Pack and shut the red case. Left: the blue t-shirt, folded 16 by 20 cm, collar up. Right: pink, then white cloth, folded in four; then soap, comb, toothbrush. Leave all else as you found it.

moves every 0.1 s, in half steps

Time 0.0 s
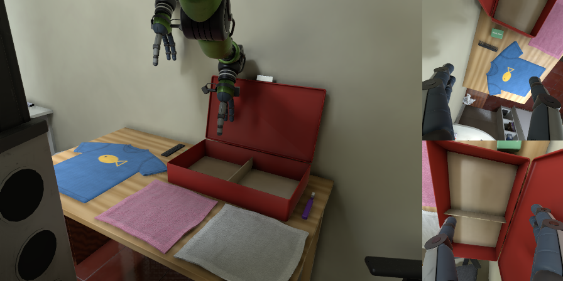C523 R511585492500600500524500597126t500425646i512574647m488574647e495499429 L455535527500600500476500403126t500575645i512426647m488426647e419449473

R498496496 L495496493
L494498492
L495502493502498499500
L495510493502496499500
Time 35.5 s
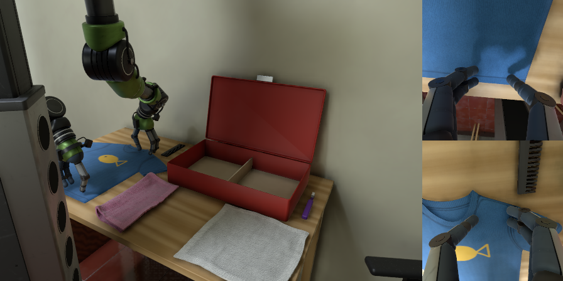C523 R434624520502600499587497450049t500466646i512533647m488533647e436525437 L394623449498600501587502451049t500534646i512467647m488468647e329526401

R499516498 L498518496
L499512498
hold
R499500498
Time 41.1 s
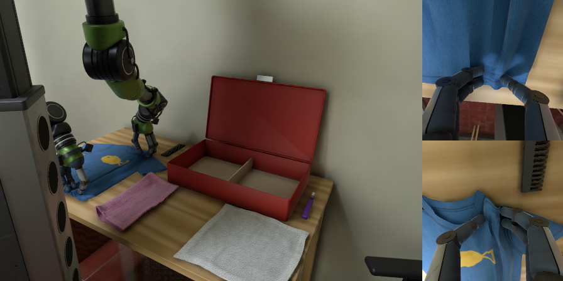C523 R433627519502600499587498450026t500479645i512521646m488522646e436525438 L394627449498600501587502450027t500522645i512478646m488477646e330526402

Rt500519492i500485495m500485495 L497508499t500478491i500518494m500518494
R499504498t500511496i500490497m500490497 Lt500486494i500512496m500512496
Rt500502501i500497500m500497500 Lt500497500i500504500m500504500
Rt500497503i500501501m500501501 Lt500503503i500500502m500499502
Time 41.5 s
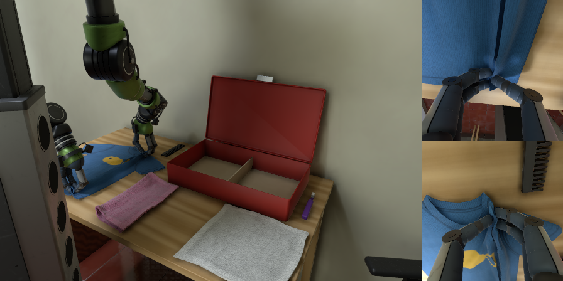C523 R433627519502600499587497450002t500492641i512511644m488512643e436525438 L394627449498600501587503451000t500507640i512490643m488490643e330526403

Rt500496503i500502502m500502502 Lt500505504i500498502m500498502
Rt500496503 Li500497502m500497502
Rt500494503i500504502m500504502 Lt500506503i500495502m500495502
Rt500492503i500505502m500505502 Lt500509503i500493502m500493502
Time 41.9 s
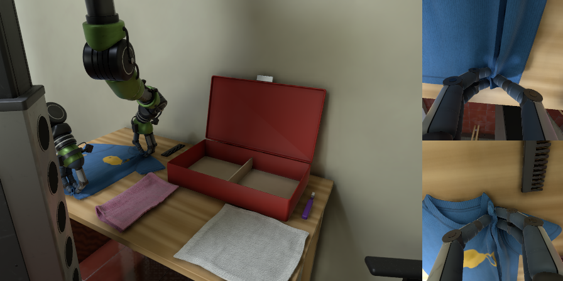C523 R433627519502600499587497450007t500489643i512513645m488513645e436525438 L394627449498600502587503451005t500510643i512489645m488488644e330526403

Rt500491503i500506502m500506502 Lt500510503i500492502m500493502
Rt500491503i500506502 Lt500510503i500492502m500493502
Rt500491502i500505501m500505501 Lt500509503i500493502m500494502
Rt500496502i500501501m500501501 Lt500502501i500499501m500499501
Rt500500501i500499499m500499500 Lt500495499i500505499m500504499
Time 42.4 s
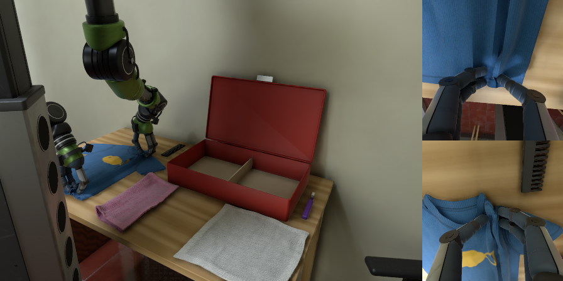C523 R433627519502600499587498450017t500483644i512518646m488518646e436525438 L394627449498600502587503450017t500516644i512482646m488483646e330526403

Rt500505499i500495499m500495499 Lt500489496i500510497m500509497
Rt500510496i500491497m500492497 Lt500487494i500512496m500511496
Rt500516493i500487495m500487495 Lt500485493i500513495m500513495
Rt500515493i500487495m500487495 Lt500490495i500509497m500509497
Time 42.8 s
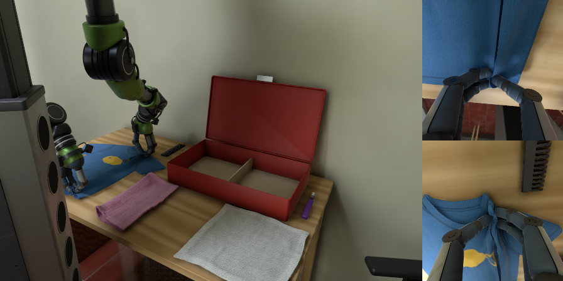C523 R433627519502600499587498450002t500492642i512511644m488511644e436525438 L393627449498600502587503451000t500507640i512491643m488491643e330526403

Rt500510496i500491497m500491497 Lt500493497i500507498m500506498
Rt500511496i500489497m500490497 Lt500491497i500508498m500508498
Rt500514493i500487495m500488495 Lt500487494i500511496m500511496
Rt500515492i500486494m500487495 Lt500486493i500512495
Rt500516492i500485494m500486495 Lt500485493i500513495m500513495
hold
Rm500486494
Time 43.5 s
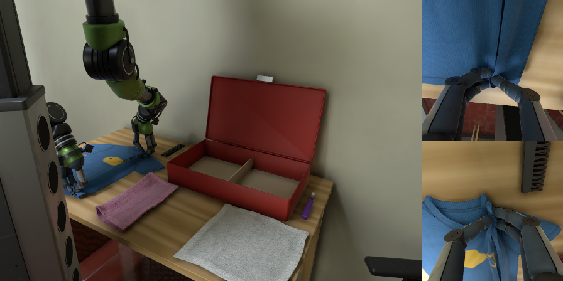C523 R433627519503600499587497450000t500493642i512509645m488510645e436525438 L394627449498600502587503451000t500506642i512492644m488492644e330526403

Rt500516491 Lt500485492i500514494m500513494
Ri500485493m500485493 Lm500514494
Rt500517491m500485494 Lt500484491
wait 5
R499500498 L498500496
R499494498 L497494497
R497484499 L495484498
R496474500501500502500 L494474500
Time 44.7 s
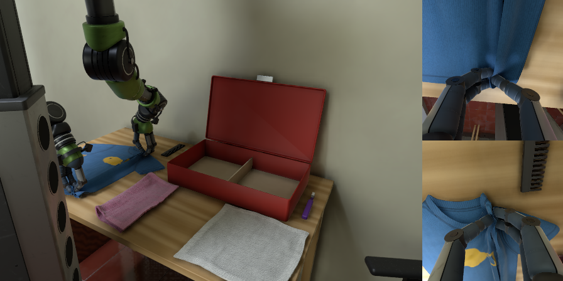C523 R433626519502600499587497450000t500493642i512509645m488509645e436525438 L393626449498600501587503451000t500505642i512493644m488492644e330526402

R493462503 L493462503499500498500
R493456503m500485493 L492456501
R491450504501500502500i500485493 L490452502499500498500
R493450503 L490452502499500498500
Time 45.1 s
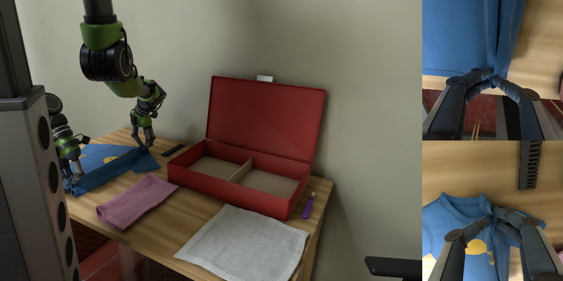C523 R432620520502600499587498450000t500493642i512509645m488509645e435526435 L392620449498600501587502450000t500505642i512493644m488492644e327526399

R493450503501500502500 L491450504
R493452503 L490452502499500498500
R493454505501500502500 L490456502
R494458502501500502500 L492460501
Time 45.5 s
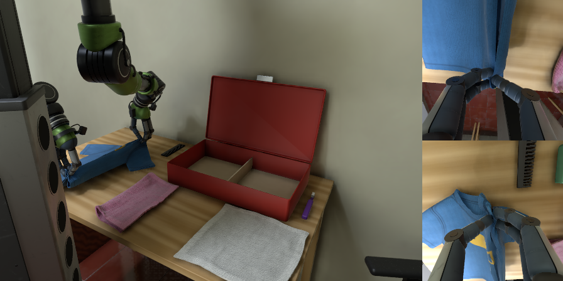C523 R431612521501600500587499450000t500493642i512509645m488509645e435526432 L390611450500600501587501450000t500505642i512493644m488492644e325526396

R496468502 L494470500
R496478500 L496478500
L497488499
hold
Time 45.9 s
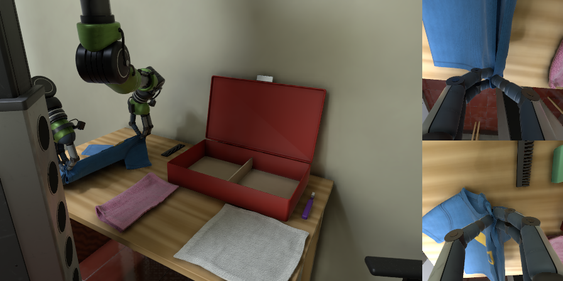C523 R430608521500600500587500450000t500493642i512509645m488509645e435526431 L390608451500600501587501450000t500505642i512493644m488492644e324525395

hold
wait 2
R498492501 L497494499
R496488502 L494488500
R489478505 L488478503
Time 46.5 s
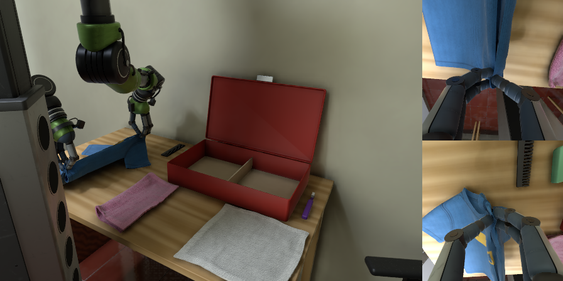C523 R430607521500600500587500450000t500493642i512509645m488509645e435526431 L389607451500600501587501450000t500505642i512493644m488492644e323525394

R483468507 L483470507
R477460512 L476462510
R471454514 L471456514
R468454517 L467456514
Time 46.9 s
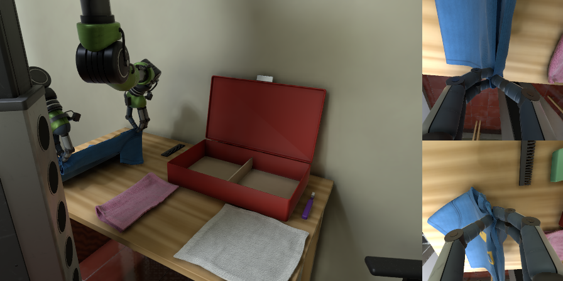C523 R426601523500600500587500450000t500493642i512509645m488509645e435526431 L386601453500600501587500450000t500505642i512493644m488492644e322525393

R465456519 L464458517
R463460520 L462462518
R461464521 L461464521
R459466521 L457466522
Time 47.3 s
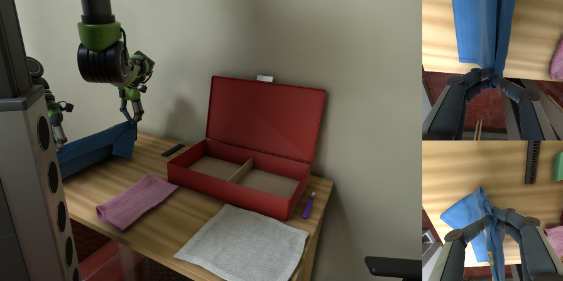C523 R420595527500600500587500450000t500493642i512509645m488509645e434526432 L380595456500600501587500450000t500505642i512493644m488492644e322525391

R455468523 L455470523498500501500
R456472525 L457474522
R459478521 L461480521
R469486515 L470486517
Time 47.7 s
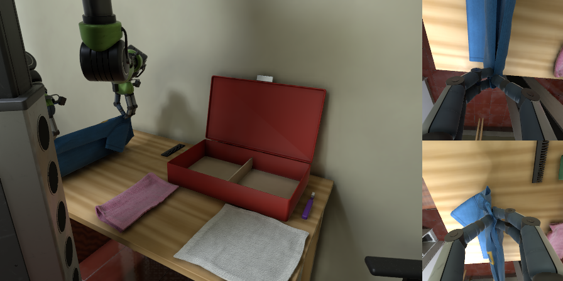C523 R413591531500600500587500450000t500493642i512509645m488509645e434525436 L373591460500600500587500450000t500505642i512493644m488492644e323525390

R479490511 L479490511
L487494505
R494496502
hold
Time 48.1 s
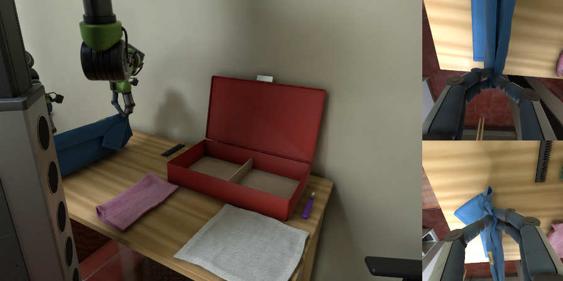C523 R411590532500600500587500450000t500493642i512509645m488509645e434525437 L371590461500600500587500450000t500505642i512493644m488492644e324525390

hold
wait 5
R503500497 L503502497
R506504493501500502500 L504504494503500501500
R511508491503500503500 L511510491
